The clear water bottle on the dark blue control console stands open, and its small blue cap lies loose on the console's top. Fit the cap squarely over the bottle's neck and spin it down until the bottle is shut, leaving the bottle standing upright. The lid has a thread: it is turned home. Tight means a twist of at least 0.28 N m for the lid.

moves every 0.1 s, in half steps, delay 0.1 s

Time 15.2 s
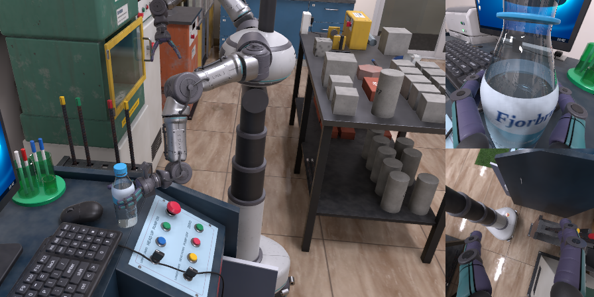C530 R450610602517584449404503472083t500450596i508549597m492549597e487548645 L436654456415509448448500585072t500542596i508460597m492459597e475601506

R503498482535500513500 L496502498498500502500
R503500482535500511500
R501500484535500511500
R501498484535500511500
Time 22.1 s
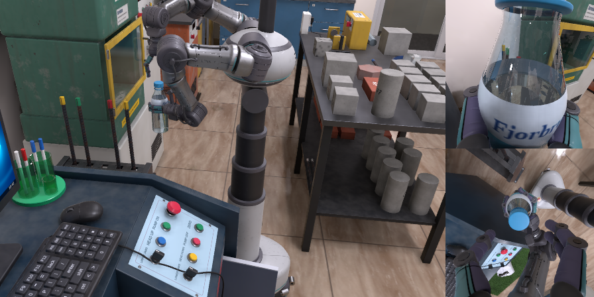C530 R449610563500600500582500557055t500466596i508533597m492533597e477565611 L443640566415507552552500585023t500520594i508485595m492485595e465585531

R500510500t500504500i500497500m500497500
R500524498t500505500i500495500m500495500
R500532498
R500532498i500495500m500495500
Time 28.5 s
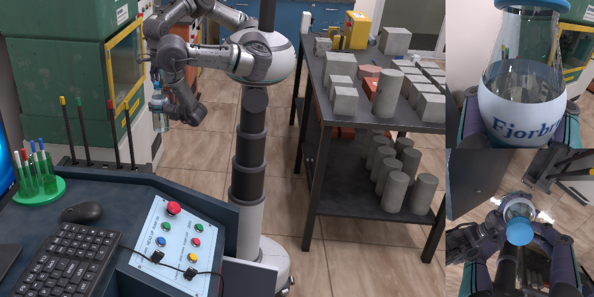C530 R449619562500600500451500587021t500483595i508516596m492515596e479564607 L444640565415507553553499585023t500519594i508485595m492485595e465585531

R500500500500532500500
R502498500500518500500
hold
hold
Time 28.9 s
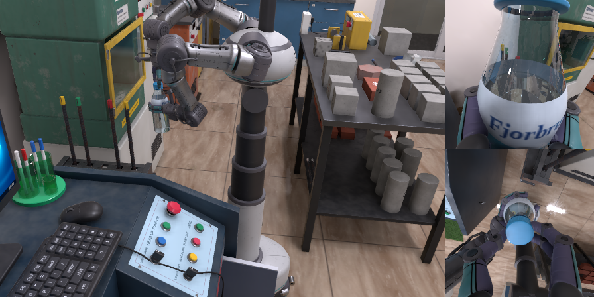C530 R449620562500600500473500596021t500483595i508516597m492515596e479563607 L444640565416507554554499584022t500519594i508485595m492486595e465584531

hold
Rt500520491i500482493m500483493 L500498500
Rt500499500i500499500m500499500
Ri500501500m500501500
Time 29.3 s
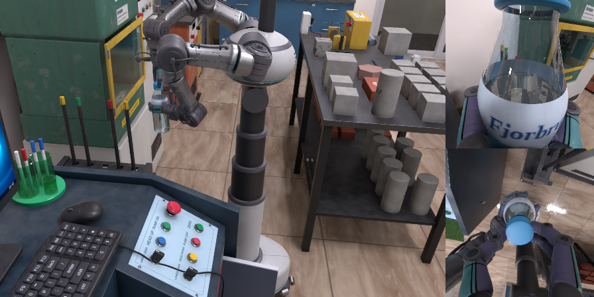C530 R449619562500600500473500596021t500483595i508516597m492515596e479563607 L444640566416507554554499584022t500519594i508485595m492486594e465584531

R500500500
Rt500501500
Rt500500499i500501500m500500499
Rt500496500i500505500m500504500
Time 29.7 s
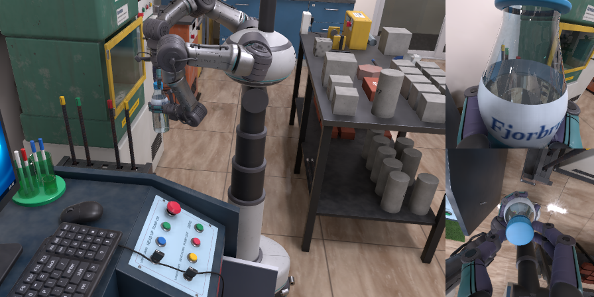C530 R449619562500600500474500596026t500480595i508518597m492517597e479563607 L443640565415507553553499585022t500519594i508485595m492486594e465585531

Rt500490500i500510500m500511500
Rt500489501i500510500m500514500
Rt500494501i500507500m500509500
Rm500503500
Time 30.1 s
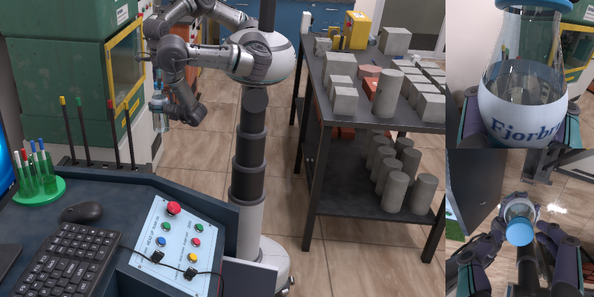C530 R449619562500600500474500597045t500471596i508527597m492527597e479563607 L444640565415507552553499585022t500519594i508485595m492486594e465585531

Ri500501500
R502492500
R502482502
R506470505
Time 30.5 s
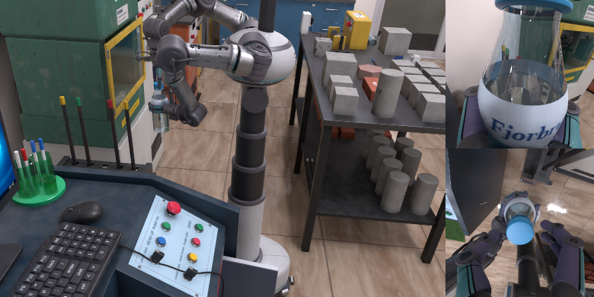C530 R449618562500600500474500597046t500471596i508528597m492529597e479563607 L444640565415507552553500585022t500519594i508485595m492486594e465585531

R513458513
R526458524 L501498492500498500500
R543468541 L500498474500494500500
R554478550 L498498450500488498500
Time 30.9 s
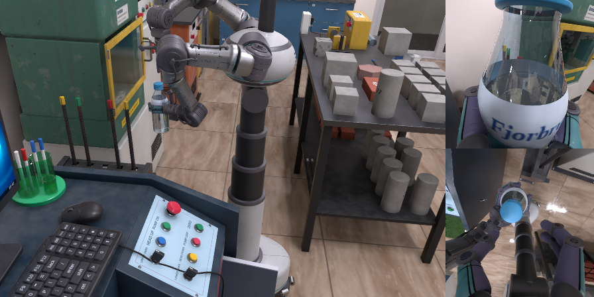C530 R454610567500600500474500596046t500471596i508528597m492528597e483554613 L443640563414506551551499586022t500519594i508485595m492486594e465585529

R556484550e525456556 L496498426500482498500
R548486542 L495500408500476500500
R535490531 L492500400500474500500
R522494520 L492498398498474500500
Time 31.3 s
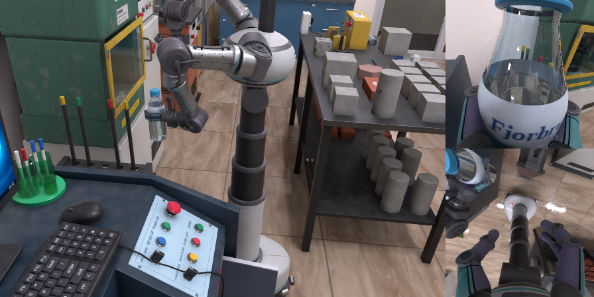C530 R463607576499600500474500596046t500471596i508528597m492528597e487547622 L442640547408507539539499592022t500519594i508485595m492486594e467584522

L494498398498474500500
R502498502 L494500400500474500500e521494460
L494500398500474500500e521494464
L494498398500474498500
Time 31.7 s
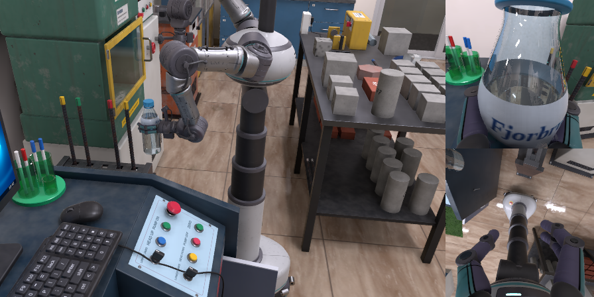C530 R465607577500600500474500597046t500471596i508528597m492528597e489545625 L441640525402507521521500598022t500519594i508485595m492486594e471583512

L494498398500474498500
L494498398500474500500
L492500400500474500500
L492500400500474498500
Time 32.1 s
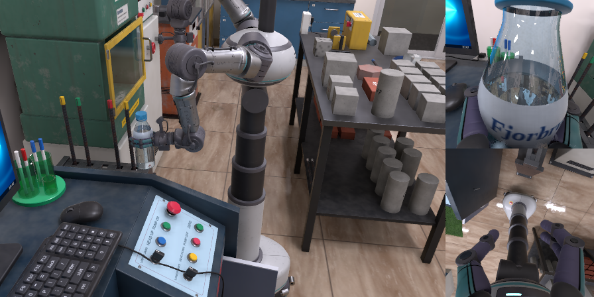C530 R465607577500600500474500597046t500471596i508528597m492528597e489545624 L439640503400507502502500600022t500519594i508485595m492486594e477581504

L494500398500474498500
L494498398500476500500
L492498398500474500500e515510483
L492498400500474500500e511512487
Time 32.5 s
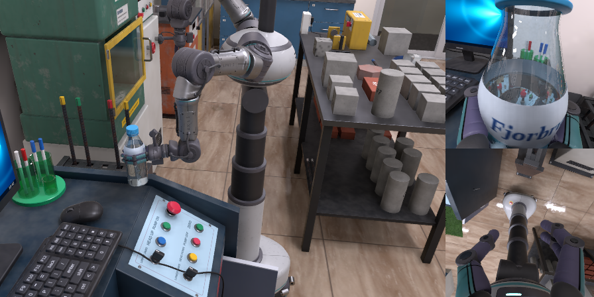C530 R465607577500600500474500597046t500471596i508528597m492528597e489545624 L437640480402507484484499599022t500519594i508485595m492486594e482582498

L492498400500474498500
L493510410500472498500
L494528428500470500500
L494544454500470500500
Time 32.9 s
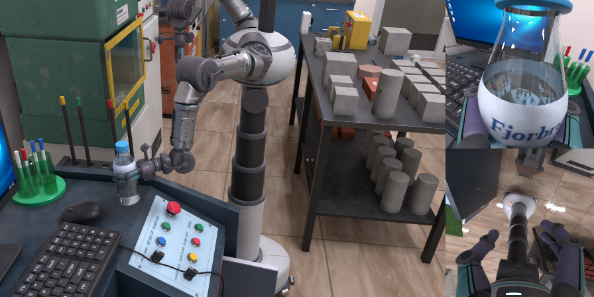C530 R465607577500600500474500597046t500471596i508528597m492528597e489546624 L435643458408507462462499592022t500519594i508485595m492486594e485589494

L493554483500472498500
L496552498500478498500
L500536502
L502520502
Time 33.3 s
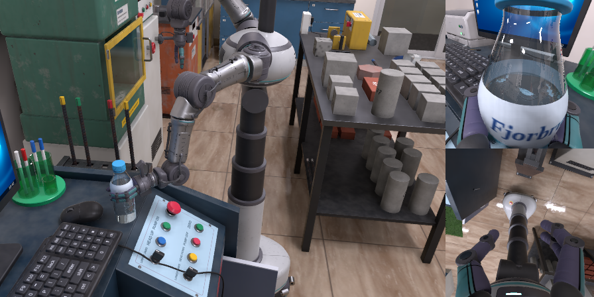C530 R465607577500600500474500597046t500471596i508528597m492528597e489546624 L435652455415507449448500586022t500519594i508485595m492486594e483597495

L500512502
L500506502
hold
hold
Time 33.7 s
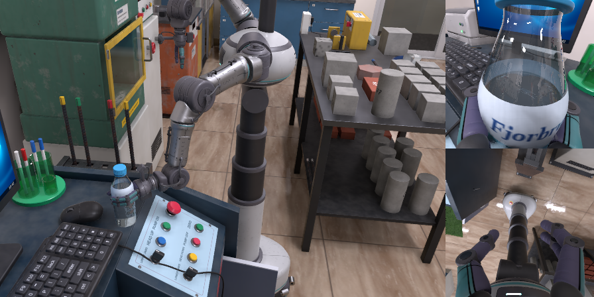C530 R465607577500600500474500597046t500471596i508528597m492528597e489546624 L435655456415507449448500586022t500519594i508486595m492486594e483600496

hold
L500498500
hold
hold
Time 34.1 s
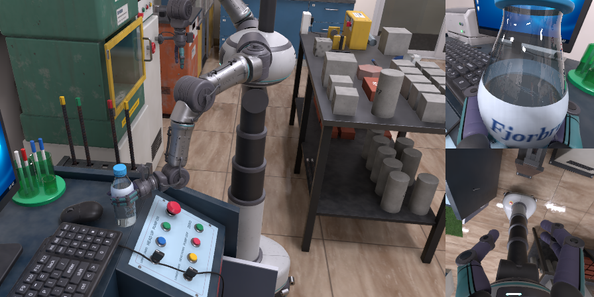C530 R465607577500600500474500597046t500471596i508528597m492528597e489546624 L435655456415508449448500586022t500519594i508486595m492486594e483600496

hold
hold
hold
hold
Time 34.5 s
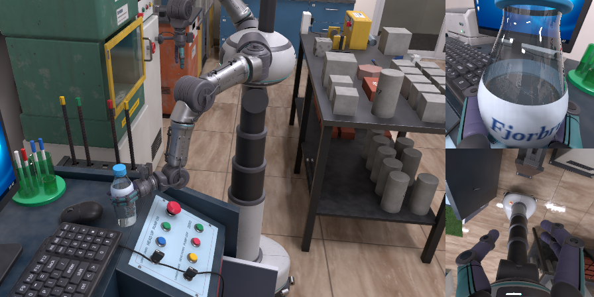C530 R465607577500600500474500597046t500471596i508528597m492528597e489546624 L435655456415508449448500586022t500519594i508486595m492486594e483600496

hold
Lt500487497i500507499m500509498
Lt500496500i500502500m500503500
Lt500501500i500499500m500499500
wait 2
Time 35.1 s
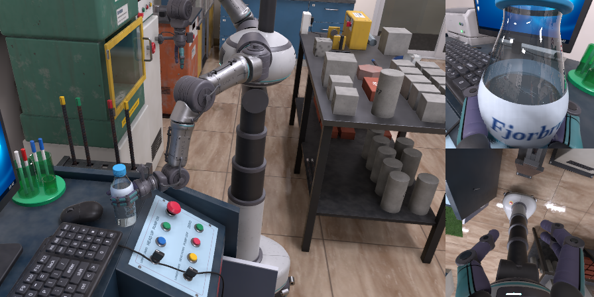C530 R465607577500600500474500597046t500471596i508528597m492528597e489546624 L435655456415508449448500586027t500522594i508483595m492484595e483600496

Lt500498500i500500499m500500499
Lt500501500i500498500m500498500
Lt500505501i500491501m500490501
Lt500511501i500484502m500484502
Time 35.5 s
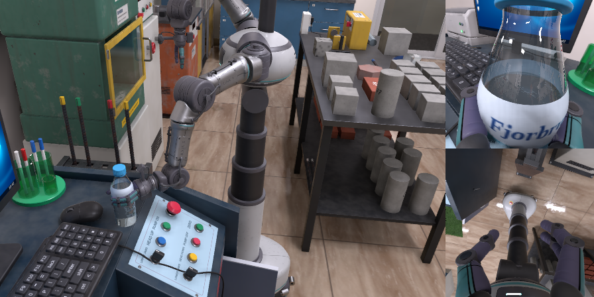C530 R465607577500600500474500597046t500471596i508528597m492528597e489546624 L435655456415508449448500586030t500523594i508482595m492483594e483600496

Lt500516501i500479501m500478501
Lt500520500i500482500m500484501
Lt500521497m500488500
Lt500516496i500493500m500493500
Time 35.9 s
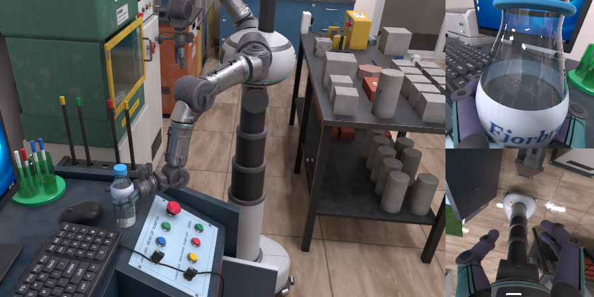C530 R465607577500600500474500597046t500471596i508528597m492528597e489546624 L435654456415508449448500586069t500542596i508461597m492462597e483600496

Lt500509497i500497500
Lt500498501
Lt500494503
L502500502t500493503
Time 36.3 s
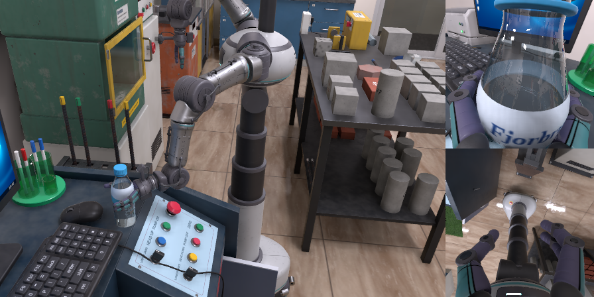C530 R465607577500600500474500597046t500471596i508528597m492528597e489546624 L435654456415508449448500586083t500552594i508457596m492457597e483600496

L511500507t500495502
L521498512
L534494519
L544492527t500498500
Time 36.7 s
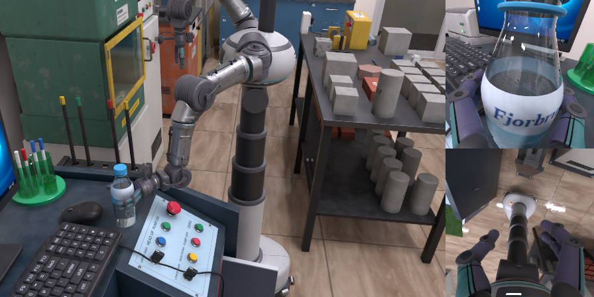C530 R465607577500600500474500597046t500471596i508528597m492528597e489546624 L438654457415508449448500586078t500546596i508457596m492457597e484598495

L551490530
L553486532
L555478534
L557470534
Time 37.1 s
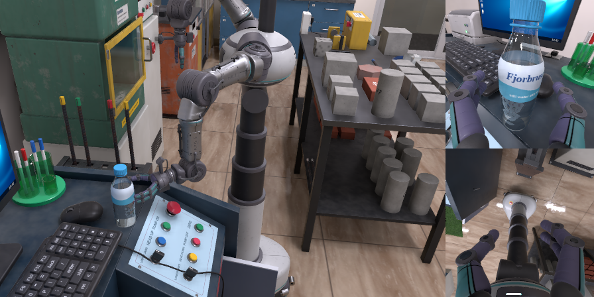C530 R465607577500600500474500597046t500471596i508528597m492528597e489546624 L447652463415508449448500586076t500544596i508457596m492457597e485594493

L557468534
L553468532
L540474525
L527482516
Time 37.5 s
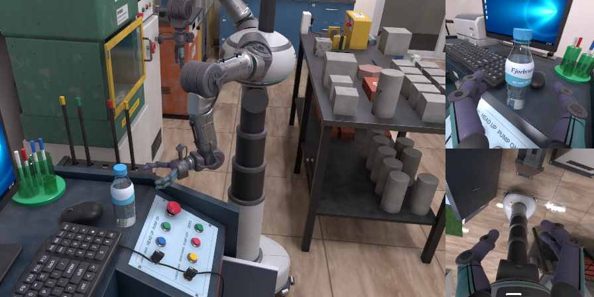C530 R465607577500600500474500597046t500471596i508528597m492528597e489546624 L460645471415508448448500586076t500544596i508457596m492457597e488586492

L513490507
L504496502
hold
hold
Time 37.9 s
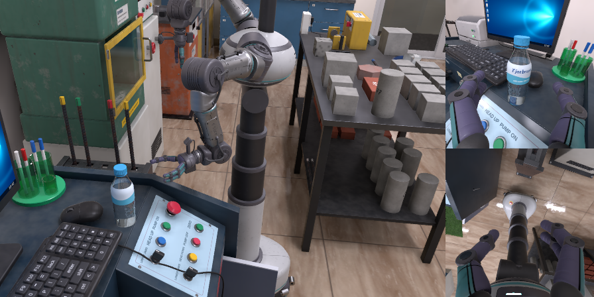C530 R465607577500600500474500597046t500471596i508528597m492528597e489546624 L463643472415508449448500586076t500544596i508457596m492457597e489586492

hold
hold
hold
hold
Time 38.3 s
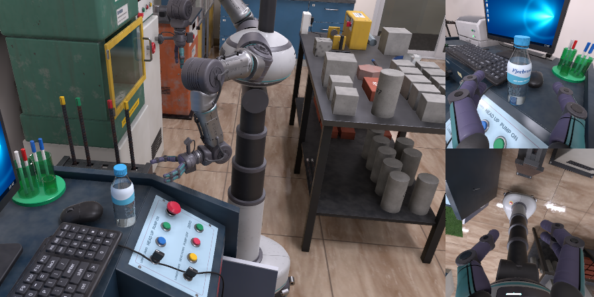C530 R465607577500600500474500597046t500471596i508528597m492528597e489546624 L463644472415508449448500586076t500544596i508457596m492457597e489586492

hold
hold
hold
hold
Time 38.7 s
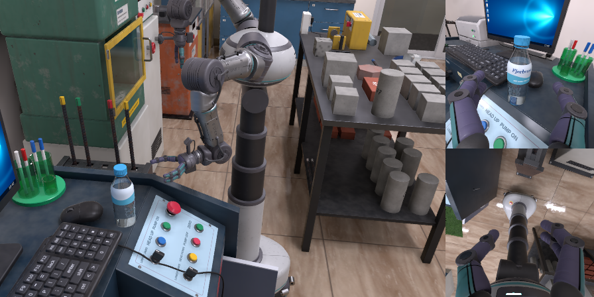C530 R465607577500600500474500597046t500471596i508528597m492528597e489546624 L463644472415508449448500586076t500544596i508457596m492457597e489586492

done
